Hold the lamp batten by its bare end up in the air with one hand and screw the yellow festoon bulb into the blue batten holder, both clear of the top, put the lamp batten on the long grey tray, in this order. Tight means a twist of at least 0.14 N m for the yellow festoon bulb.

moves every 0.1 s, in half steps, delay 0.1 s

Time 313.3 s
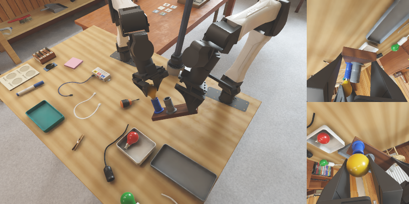C550 R496631367535586462586487549043 L528636355453587483476469408063

R514490495551628441500
R514492493550630439500
R513494491551630441500
R513492489549628441500
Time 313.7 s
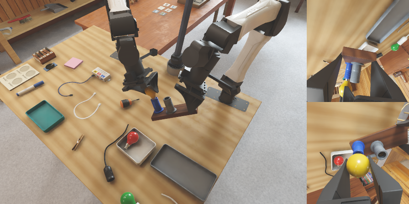C550 R496630368535586462583453470043 L528636355453587482476468408063

R513492489549628441500
R511492489549628441500
R509492489547620443500
R508494492534586458500
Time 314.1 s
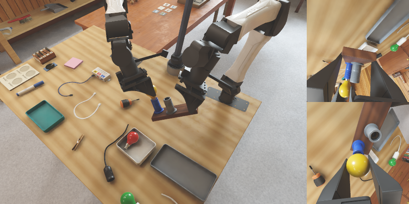C550 R497630367534586462519454413043 L528636355453587482477468408063

hold
R506494494503516490500
hold
R506494496494494498528
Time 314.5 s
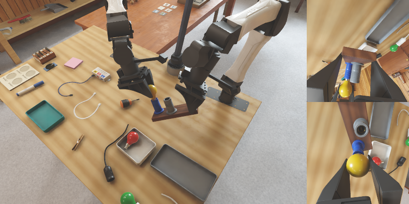C550 R497630366534586462478468408043 L528636355454587482477468408063

R506494498479458515500
R506492502462418534500
R504494502451388549500
R500496502447376555500
